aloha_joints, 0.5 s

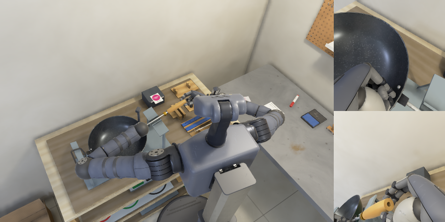R joints 31 53 -51 101 136 -23 0, 516 -93 245, -15 97 -21, 99 15 0, 16, tips 14 30 124, 24 62 125, 6 58 125, -11 43 56, -22 42 51. L joints 52 61 -75 134 34 -80 153, 458 190 191, 34 -57 -75, -44 -80 41, 0, tips 21 -44 80, 17 -49 125, 6 -44 74, -10 -40 66, -22 -39 60. Torso joints 771. Base. Camera -412 401 1478, 57 -24 -78, -36 -93 2
[0.913, 1.071, -1.307, 2.332, 0.587, -1.392, 2.668, 0.00, 0.021, -0.044, 0.080, 0.017, -0.049, 0.125, 0.006, -0.044, 0.074, -0.010, -0.040, 0.066, -0.022, -0.039, 0.060, 0.543, 0.917, -0.895, 1.759, 2.376, -0.403, -0.008, 0.16, 0.014, 0.030, 0.124, 0.024, 0.062, 0.125, 0.006, 0.058, 0.125, -0.011, 0.043, 0.056, -0.022, 0.042, 0.051, 0.771, 0.000, 0.000, 0.000]

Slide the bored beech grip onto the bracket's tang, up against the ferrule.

[0.913, 1.071, -1.307, 2.332, 0.587, -1.393, 2.668, 0.00, 0.021, -0.044, 0.080, 0.017, -0.048, 0.125, 0.006, -0.044, 0.074, -0.010, -0.040, 0.066, -0.022, -0.039, 0.060, 0.565, 0.894, -0.935, 1.773, 2.341, -0.360, 0.022, 0.00, 0.018, 0.053, 0.116, 0.021, 0.045, 0.119, 0.006, 0.051, 0.122, -0.011, 0.043, 0.056, -0.021, 0.042, 0.051, 0.771, 0.000, 0.000, 0.000]
